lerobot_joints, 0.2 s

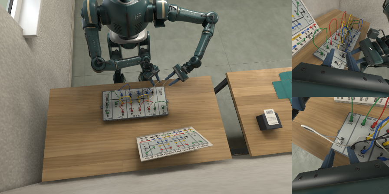R joints 72 -1 -101 98 32 -69 77, 405 171 119, 52 39 -76, 59 -81 -1, 40. L joints 78 80 -91 110 136 -40 -70, 453 237 229, 32 -78 -53, -93 -36 -4, 38. Torso joints 426. Base. Camera 908 -9 1243, -33 8 -94, 11 99 4
{"right_j1.pos": 72.5, "right_j2.pos": -1.3, "right_j3.pos": -101.3, "right_j4.pos": 98.5, "right_j5.pos": 31.6, "right_j6.pos": -68.8, "right_j7.pos": 77.1, "right_grip.pos": 36, "left_j1.pos": 77.6, "left_j2.pos": 79.8, "left_j3.pos": -91.3, "left_j4.pos": 109.5, "left_j5.pos": 136.4, "left_j6.pos": -39.6, "left_j7.pos": -70.2, "left_grip.pos": 34, "t1.pos": 426.3, "forward.pos": 0.0, "left.pos": 0.0, "turn_left.pos": 0.0}

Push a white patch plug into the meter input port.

{"right_j1.pos": 76.0, "right_j2.pos": 1.4, "right_j3.pos": -97.8, "right_j4.pos": 107.4, "right_j5.pos": 35.1, "right_j6.pos": -75.3, "right_j7.pos": 78.2, "right_grip.pos": 36, "left_j1.pos": 81.9, "left_j2.pos": 82.2, "left_j3.pos": -92.0, "left_j4.pos": 111.2, "left_j5.pos": 124.6, "left_j6.pos": -40.5, "left_j7.pos": -52.4, "left_grip.pos": 37, "t1.pos": 426.8, "forward.pos": -0.2, "left.pos": -0.2, "turn_left.pos": 0.0}
